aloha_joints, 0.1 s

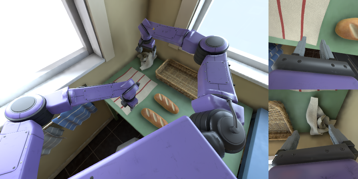R joints 103 47 69 71 56 95 -129, 642 -395 954, 18 -26 -95, 82 57 0, 94. L joints 87 0 79 96 54 96 0, 354 -112 849, 3 1 -100, -93 -36 -4, 45. Torso joints 731. Base. Head -26 57. Camera 113 -31 1433, 49 -23 -84, -44 -90 0
[1.512, -0.008, 1.370, 1.675, 0.951, 1.673, -0.001, 0.48, 1.803, 0.814, 1.212, 1.235, 0.969, 1.659, -2.246, 1.00, 0.731, 0.000, 0.000, 0.000, -0.450, 1.001]

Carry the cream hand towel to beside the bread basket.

[1.511, -0.008, 1.370, 1.674, 0.951, 1.673, -0.002, 0.48, 1.772, 0.790, 1.218, 1.182, 0.981, 1.630, -2.257, 1.00, 0.731, 0.000, 0.000, 0.000, -0.450, 1.001]
